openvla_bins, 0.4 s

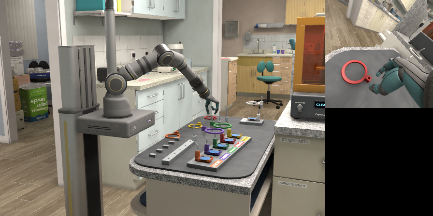R 282 26 2051, -3 94 33, 100 0 9, 15, tips 13 20 104, 13 58 105, 5 37 62. Base. Camera 481, -1 -98 -19

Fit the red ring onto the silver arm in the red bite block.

130 128 131 129 126 126 47 128 128 128 128 128 128 128 128 128 128 128 128
